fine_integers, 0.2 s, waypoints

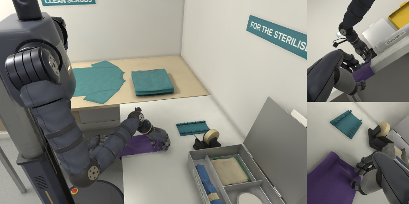R 457 -115 871, 0 0 -100, 99 -12 0, 23, tips 15 28 125, 21 66 125, 4 66 125, -13 66 122, -28 68 109. L 223 -73 860, 80 -20 -56, -55 13 -83, 34, tips 15 -22 124, 21 -71 126, 4 -72 125, -12 -72 122, -28 -74 109. Base. Camera 236 -794 1611, 23 80 -56, 96 -28 -1
45716,-11543,87057,-23503,-20797,-48,2268,1510,2793,12457,2092,6553,12529,389,6569,12490,-1263,6606,12170,-2777,6773,10915,22297,-7337,85982,-14577,18582,-9852,3398,1507,-2229,12411,2085,-7096,12561,393,-7156,12530,-1235,-7192,12191,-2761,-7364,10891,0,0,0

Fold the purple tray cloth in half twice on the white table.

45448,-11431,86947,-23514,-20797,-72,2222,1520,2779,12382,2089,6565,12530,388,6576,12487,-1266,6599,12172,-2777,6822,10915,22291,-7335,85986,-14575,18581,-9854,3350,1502,-2241,12411,2082,-7103,12559,382,-7159,12576,-1232,-7199,12188,-2740,-7339,10875,0,0,-1
